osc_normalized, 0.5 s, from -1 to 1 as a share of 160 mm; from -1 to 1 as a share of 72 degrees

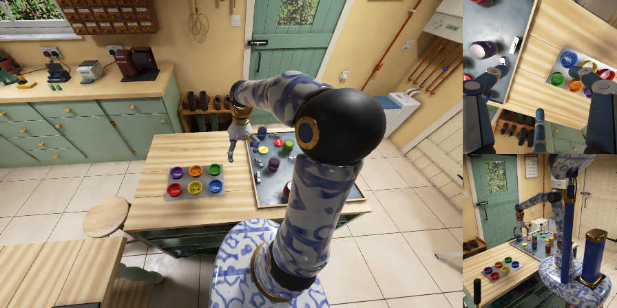R 461 79 237, 0 0 -100, 11 99 0, 108, tips 0 -65 147, 52 30 147, -52 30 147. Base. Head -4 50. Camera 17 145 742, 64 -5 -76, -8 -100 0

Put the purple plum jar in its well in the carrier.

[0.078, -0.358, -0.176, -0.002, -0.002, -0.116, -0.11, 0.000, 0.083, 0.001, -0.056, -0.033, 0.000, 0.056, -0.034, 0.000, 0.000, 0.000, 0.000, 0.000, 0.000]
